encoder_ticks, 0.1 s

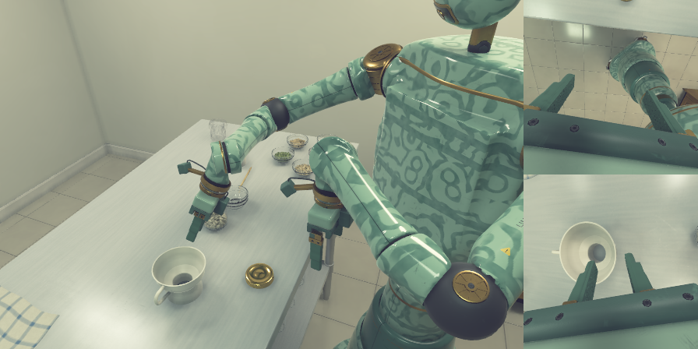R joints 63 31 -66 88 72 -98 -67, 580 -184 140, 45 -5 -89, -49 -85 -20, 42. L joints 72 19 -77 114 -152 130 172, 344 32 188, 0 -1 -100, -79 -61 1, 102. Torso joints 480. Camera 653 512 729, -28 -79 -54, -93 36 -4
2761,2400,1294,3050,2870,938,1288,42,2864,2262,1178,3345,320,3523,4006,102,480

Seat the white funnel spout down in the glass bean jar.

2747,2397,1291,3021,2844,977,1260,42,2864,2262,1178,3344,320,3522,4005,102,480
